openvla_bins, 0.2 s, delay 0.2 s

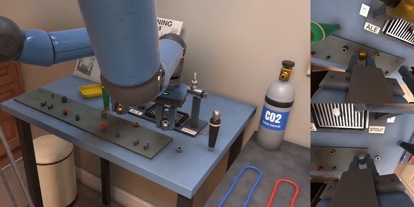R 30 58 896, -4 89 46, 94 19 -28, 26. L -108 14 974, -4 89 46, 92 22 -34, 25. Base. Camera 1360, 4 -89 -46

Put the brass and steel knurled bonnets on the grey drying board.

128 135 131 129 130 129 107 127 134 131 129 130 129 109 128 128 128
